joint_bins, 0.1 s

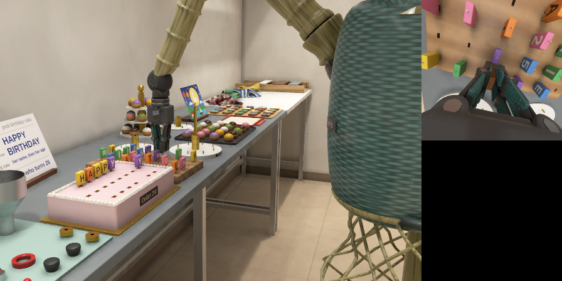R joints 140 17 -20 110 2 -26 88, 635 -502 71, 1 1 -100, 90 -44 0, 11. Torso joints 654. Base. Camera 542 973 447, -5 -97 -23, -100 6 0

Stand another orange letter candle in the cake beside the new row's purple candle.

135 125 127 129 128 121 129 1 128 128 128 128
